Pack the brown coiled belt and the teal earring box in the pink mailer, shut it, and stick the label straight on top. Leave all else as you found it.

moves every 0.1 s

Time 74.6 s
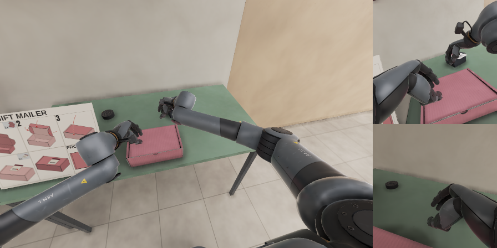C543 R467622400449586503483486598028t517525624i526569625m506569624r487540567e566583315 L450611350534589530530520407018t517472624i525437625m506437625r487460567e382584243

R516497506518495497500 L476488507492497483500t500492498i500504499m500503499r500500498
R517497506518495497500 L474489502492498485500t500498500i500501500m500501500r500501500
R516498506517496498500 L474491498494499487500t500494499i500502500m500503500r500500499
R518499508516496498500 L483495498497499492500t501491497i500504498m500505498r500500497
R519501508515496498500 Lt500502500i500498500m500499500r500500501
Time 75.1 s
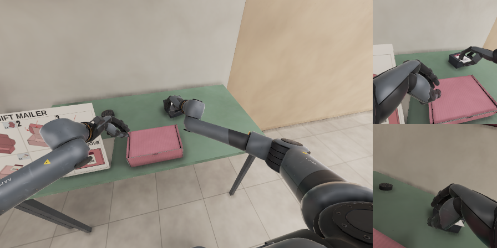C543 R476620404452584527474457586028t517525624i526569625m506569624r487540567e573589310 L438606351555581521535500406006t517464622i525441624m506441624r487460565e376574238

R522503510515497498500 L499500500499500500500m500497501
R523505511513497498500
R524506511512497498500
R524507512511497498500
R525510512510497498500
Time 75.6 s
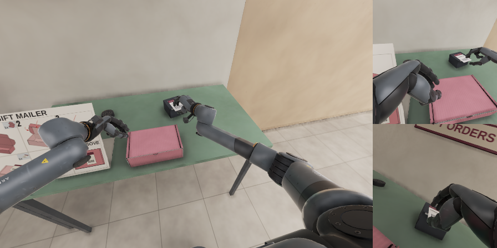C543 R489623410453577544466439572028t517525624i526569625m506569624r487540567e574597303 L438606351555581520535500406014t517469623i525438624m506438625r487460567e376574238

R525509512509498499500
R516506507506499500500
hold
R500500500
hold
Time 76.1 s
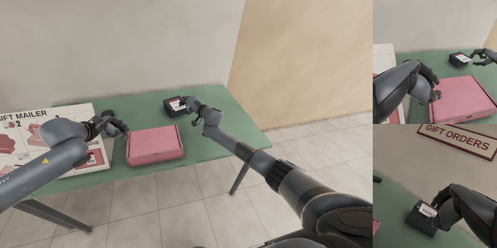C543 R496625414453573550464433565028t517525624i526569625m506569624r487540567e573601300 L438606351555581520535500406014t517469623i525438624m506438625r487460567e376574238

R500501501
R498507506
R496513511
R495515513
R495512513t500501500
